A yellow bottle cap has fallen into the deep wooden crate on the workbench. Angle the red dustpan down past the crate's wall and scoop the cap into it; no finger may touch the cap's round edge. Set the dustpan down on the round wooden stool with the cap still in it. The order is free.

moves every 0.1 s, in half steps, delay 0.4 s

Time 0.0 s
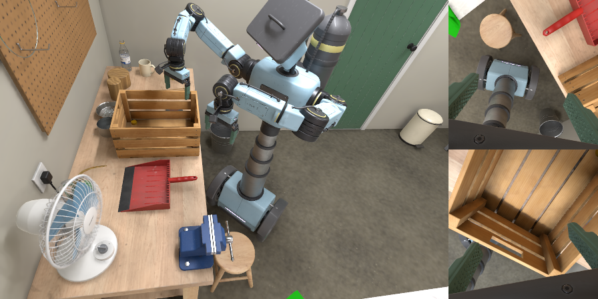C547 R466673498500600500420500560110e475615571 L515670430499600500420499560110e585626406

hold
R500494500 L500494500
R500480500e500482500 L500480500e500482500
R500464500e500464500 L500464500e500464500
R500454500e500454500 L500454500e500454500
R500450500e502454499 L500450500e501454502
R500454500e502458499 L500454500e499456503
R500462500e500462500 L500462500e500462500
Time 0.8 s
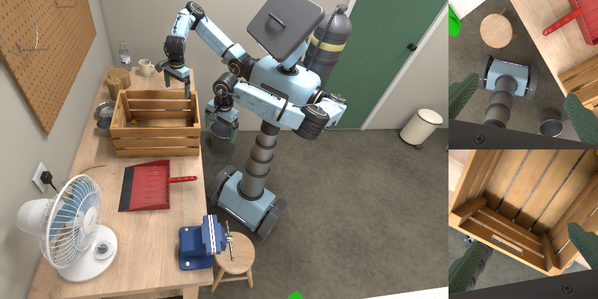C547 R465669498500600500420500560110e475613572 L515667430499600500420499560110e585625406

R500476500e496466500 L500476500e500470496
Le501482497
hold
hold
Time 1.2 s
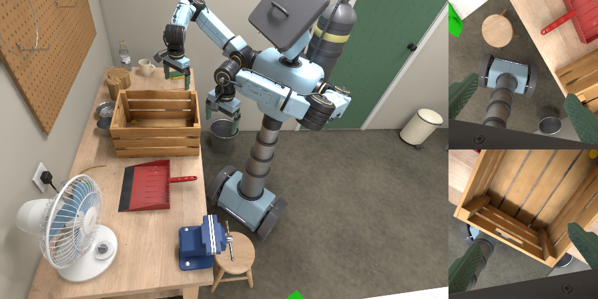C547 R466659498500600500420500560110e475603572 L515656430499600500420499560110e585614407

hold
hold
L519500489
L542500476
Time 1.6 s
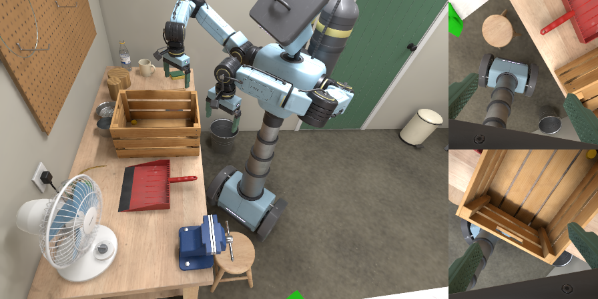C547 R465657498500600500420500560110e474599571 L515655429499600500420499560110e585610406

L566500462
L583498453
L590498449
L590500449
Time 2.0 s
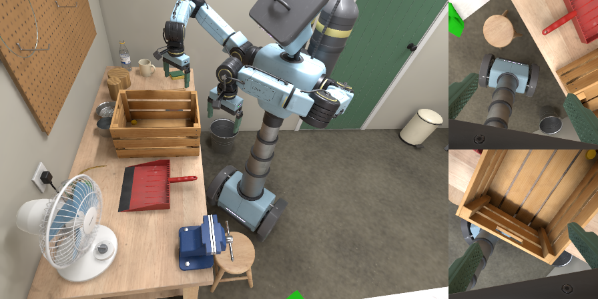C547 R465657498500600500420500560110e475599571 L518654428499600500420499560110e587610405

L590500449e594506467
L590500449e596504475
L590500449
L590500449
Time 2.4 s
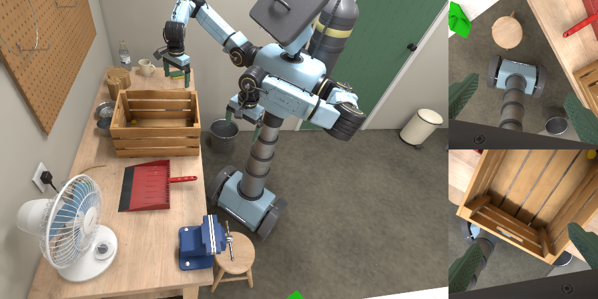C547 R465657498500600500420500560110e475599572 L536654418499600500420499560110e603612395

L590498449
L590500449
L589500450
L589500450
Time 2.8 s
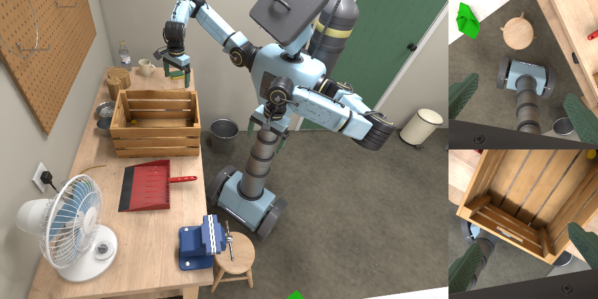C547 R466657498500600500420500560110e475599572 L556654406499600500420499560110e625614389

L590500449e589512519
L587500451e581514521
L571498459e561516518
L549500472
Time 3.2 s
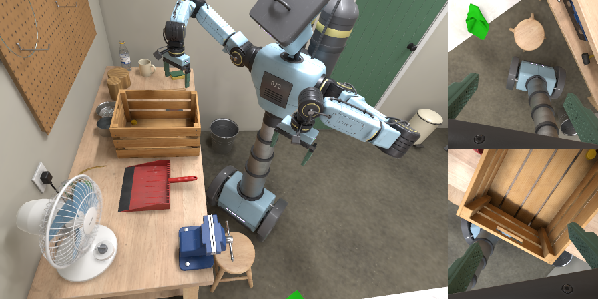C547 R466657498500600500420500560110e475599572 L576654395499600500420499560110e646618388

L526500485
hold
hold
hold
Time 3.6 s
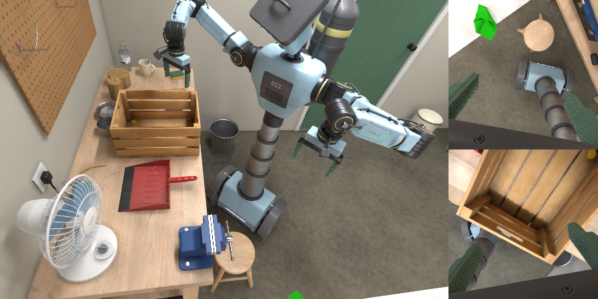C547 R466657498500600500420500560110e474599572 L593654385499600500420499560110e663622392

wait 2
R498500501500502500500
R495502503497504499500
R489504504496508500500
R483506507493514499500
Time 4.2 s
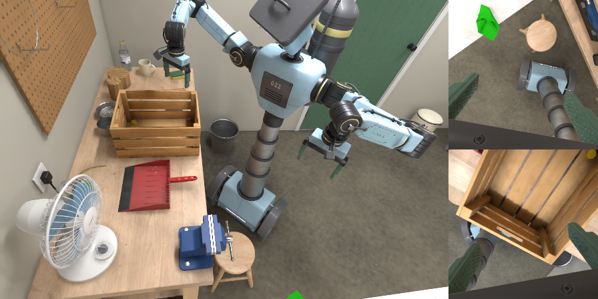C547 R466657498500600500420500560110e475599571 L595654384499600500420499560110e666623393

R479508507490518499500
R474512508490522499500
R472516507489526497500
R471520505486528496500
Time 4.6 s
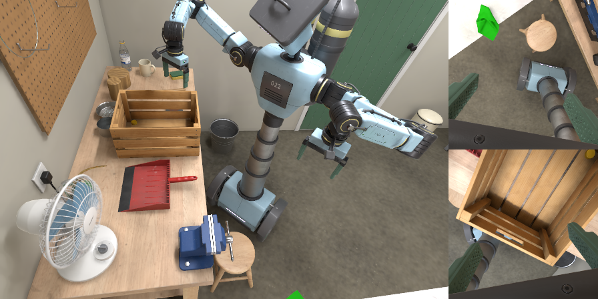C547 R464658498500600497423502564110e474601573 L595654384499600500420499560110e666623393

R471526502484530495500
R472532495484530493500
R474536487483530491500e489570509
R477540476482532489500e486582503
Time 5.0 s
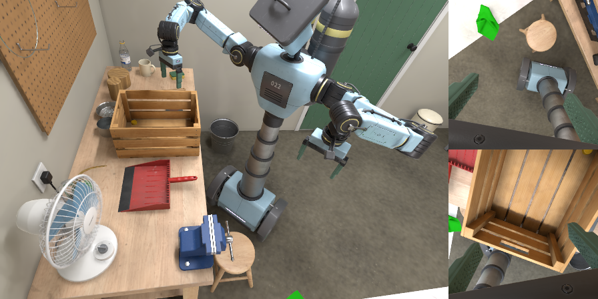C547 R458661500501599488435510576110e473609578 L595654384499600500420499560110e666623393

R484544463484530488500e482584489
R491544448486526487500e478584473
R500544431485524486500e477584460
R507540415486522487500e478574448
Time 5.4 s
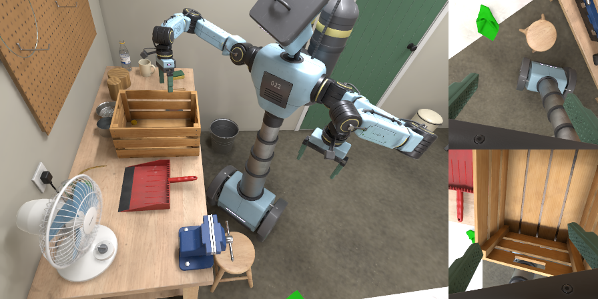C547 R452668498503597475456524587110e472623582 L595654384499600500420499560110e666623393

R518534402487518489500e476570429
R530524391490514490500e476558417
R542518384493510492500e477542403
R553512383495506496500e480526396
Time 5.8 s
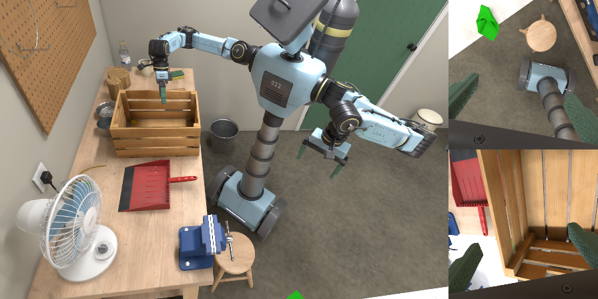C547 R451677485507593463477538590110e467642577 L595654384499600500420499560110e666622393

R564508386500502500500e485514389
R570506393507500505500e489496380
R573504406512498509500e495480381
R571504423515496514500e501468389
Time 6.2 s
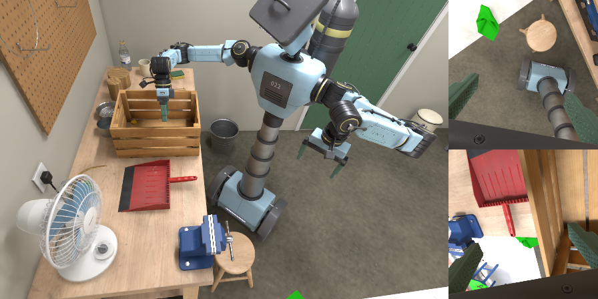C547 R458682460510590457488544589110e462655558 L595654384499600500420499560110e666623393

R564504438518496520500e509460394
R553502452519498526500e515454402
R542498460517500530500e520446410
R530494467514502533500e524440420
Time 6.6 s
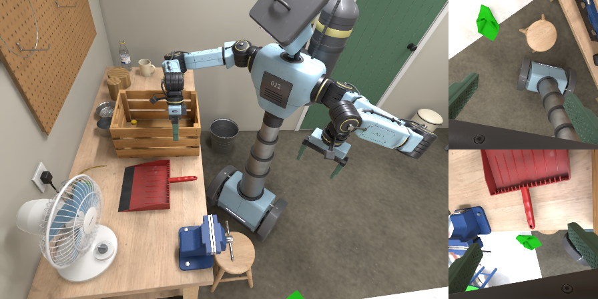C547 R474684437505593463486537592110e459655532 L595654384499600500420500560110e666623393

R516490475514504536500e525438431
R507484480512504537500e531438437
R498480485507506537500e530442448
R493478488505506536500e531444457
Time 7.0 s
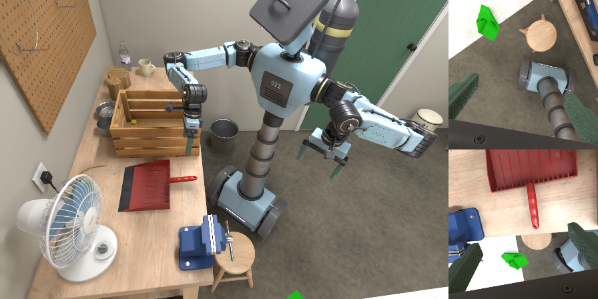C547 R485684427486596476479520596110e462645510 L595654384499600500420500560110e666622393

R488474491504506535500e530448464
R486472492502506531500e529456470
R485474495501506527500e526462476
R486476496502506524500e525466479
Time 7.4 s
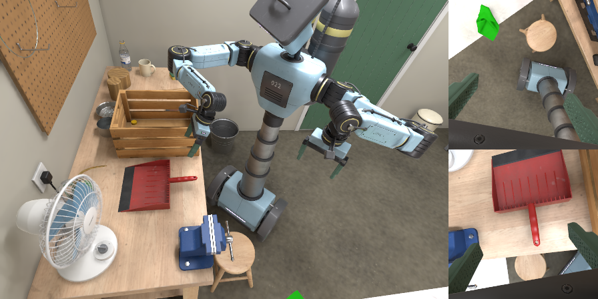C547 R485680423458589485480507598110e468631496 L595654384499600500420499560110e666622393

R488478495500506521500e521472484
R493482495499504514500e515482489
R495490498498502508500e509488495
R498496501500500504500e503494498
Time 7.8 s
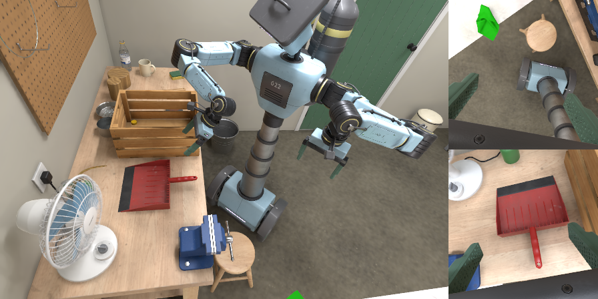C547 R482674421438577489484501599110e475621489 L595654384499600500420499560110e666623393

hold
R500500500
hold
R500500500500500500460
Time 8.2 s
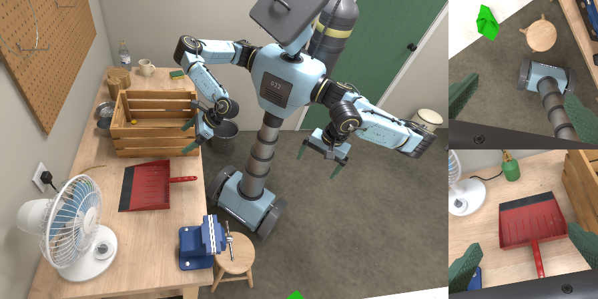C547 R481671421430571490486500599110e478616487 L595654384499600500420499560110e666623393

R500508500500500500460
R500520500500500500460
R500538500500500500472
R500558500
R500578500
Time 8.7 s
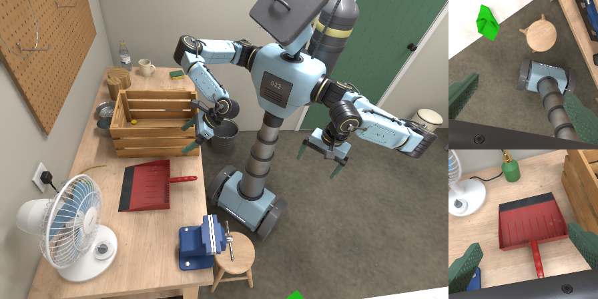C547 R481671421430571490486500599108e478616487 L595654384499600500420499560110e666623393

R501590502e502546487
R501598502e505550485
R500598500e509554483
R500600500e508558486
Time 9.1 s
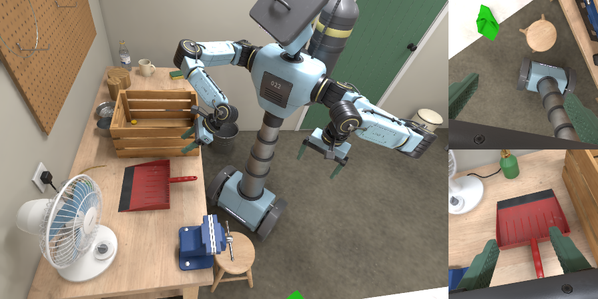C547 R481679421430571491486500599065e478621485 L595654384499600500420499560110e666623393

R501598502e510558490
R501592502e513558490
R501580502e512550493
R502560499e510536497
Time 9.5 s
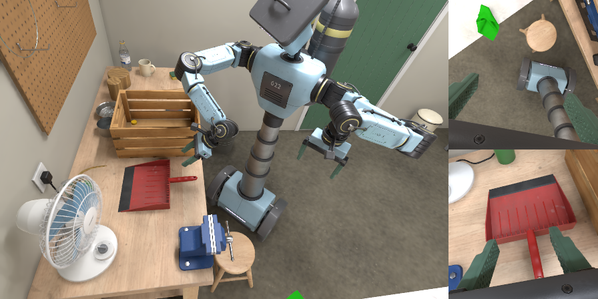C547 R481700421430570491487500599065e479632482 L595654384499600500420499560110e666623393

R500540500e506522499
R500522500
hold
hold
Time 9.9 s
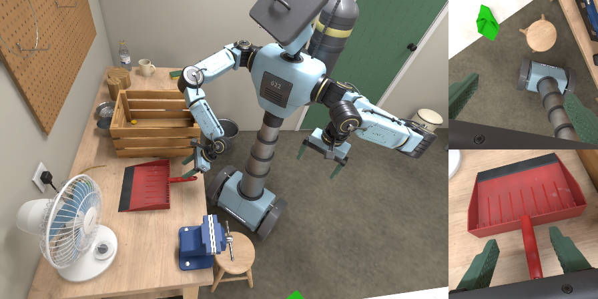C547 R481721421430571491487500599065e482645479 L595654384499600500420499560110e666623393

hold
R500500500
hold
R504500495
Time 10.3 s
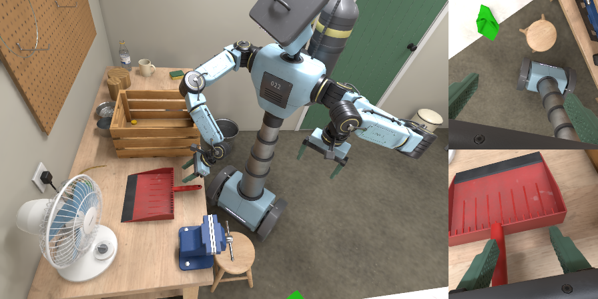C547 R481726421430571490486500599065e483649479 L595654384499600500420499560110e666623393

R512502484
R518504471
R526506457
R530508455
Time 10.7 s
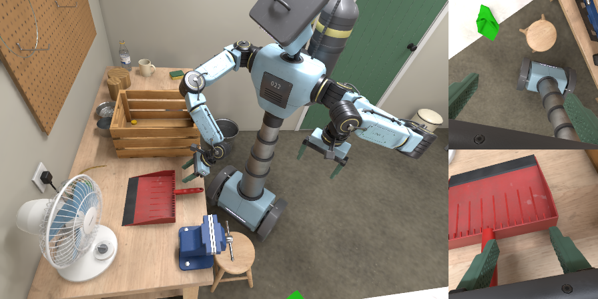C547 R481726421430571490486500599065e483649479 L595654384499600500420499560110e666623393

R525506463
R514502476
R506502490
hold
